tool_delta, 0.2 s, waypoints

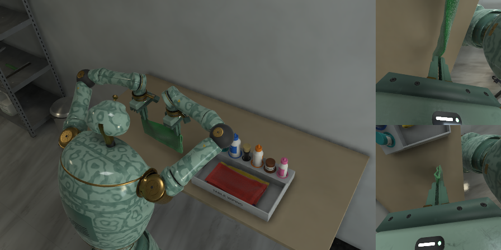R -141 1154 1147, 0 100 0, -59 0 -81, 4. L -301 1155 1265, -1 100 0, -60 0 -80, 4. Base. Camera 1379, -6 70 72, 100 8 0

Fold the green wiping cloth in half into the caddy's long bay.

R500499500500500500496 L500499500500500500496 B486447500
